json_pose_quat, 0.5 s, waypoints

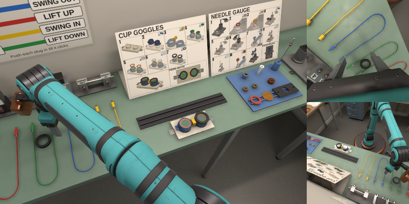R 645 357 119, 0 -1 -100, -94 34 0, 73. Camera 152 186 821, 56 -21 -80, -30 -95 3
{"arm": {"position": [0.645, 0.357, 0.119], "rotation": [0.002, 0.576, -0.817, 0.003], "gripper": 0.073}}

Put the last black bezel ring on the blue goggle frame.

{"arm": {"position": [0.660, 0.457, 0.053], "rotation": [-0.002, 0.737, -0.676, -0.001]}}
